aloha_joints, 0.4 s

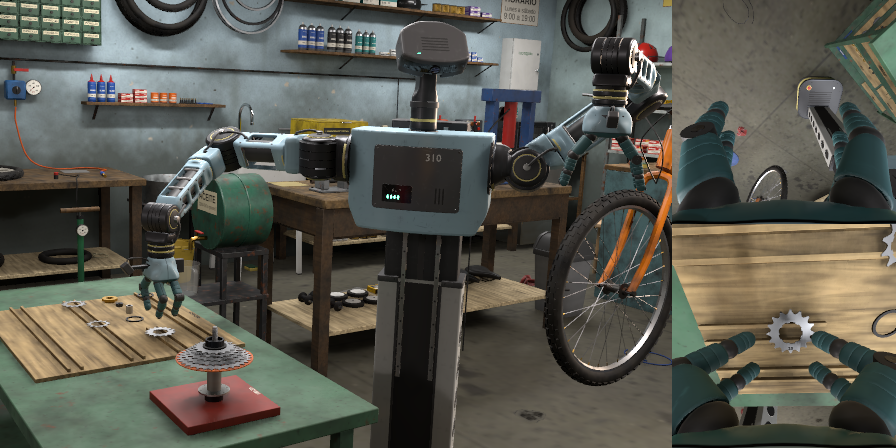R joints 85 113 -112 107 -96 64 -52, 255 -548 66, 0 0 -100, -68 -74 0, 52, tips 19 -34 117, 19 34 117, -19 34 117, -19 -34 117. L joints 11 128 10 107 133 -98 110, 352 368 444, 0 0 -100, 0 -100 0, 112, tips 19 66 131, 19 -66 131, -19 -66 131, -19 66 131. Torso joints 719. Base. Camera 1852 228 595, -96 -23 -17, -24 97 4
[0.195, 2.229, 0.183, 1.861, 2.317, -1.718, 1.914, 1.00, 0.019, 0.066, 0.131, 0.019, -0.066, 0.131, -0.019, -0.066, 0.131, -0.019, 0.066, 0.131, 1.484, 1.972, -1.961, 1.871, -1.680, 1.113, -0.910, 0.46, 0.019, -0.034, 0.117, 0.019, 0.034, 0.117, -0.019, 0.034, 0.117, -0.019, -0.034, 0.117, 0.719, 0.000, 0.000, 0.000]

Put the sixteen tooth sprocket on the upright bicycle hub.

[0.196, 2.229, 0.182, 1.861, 2.316, -1.718, 1.914, 1.00, 0.019, 0.066, 0.131, 0.019, -0.066, 0.131, -0.019, -0.066, 0.131, -0.019, 0.066, 0.131, 1.461, 1.956, -2.011, 1.833, -1.681, 1.039, -0.946, 0.46, 0.019, -0.034, 0.118, 0.019, 0.034, 0.117, -0.019, 0.034, 0.117, -0.019, -0.034, 0.117, 0.719, 0.000, 0.000, 0.000]
